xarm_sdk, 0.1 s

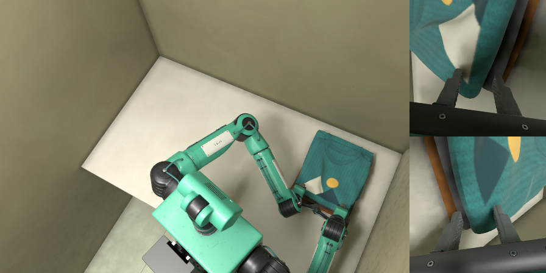R 526 -275 79, 64 14 -76, 73 21 65, 44. L 485 -90 79, 63 16 -76, -73 -20 -65, 44. Base. Camera -40 -313 1792, 23 39 -89, 69 -71 -13
right.set_servo_cartesian([526.4, -275.3, 78.9, 139.4, 2.1, 104.6])
right.set_gripper_position(343)
left.set_servo_cartesian([484.7, -90.5, 78.6, -139.4, -0.4, -75.3])
left.set_gripper_position(338)
base.move(0.0, 0.0, 0.0)

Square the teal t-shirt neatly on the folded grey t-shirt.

right.set_servo_cartesian([535.0, -272.7, 69.3, 137.6, 2.0, 104.5])
left.set_servo_cartesian([494.7, -88.3, 69.7, -137.6, -0.3, -75.2])
base.move(0.0, 0.1, 0.0)
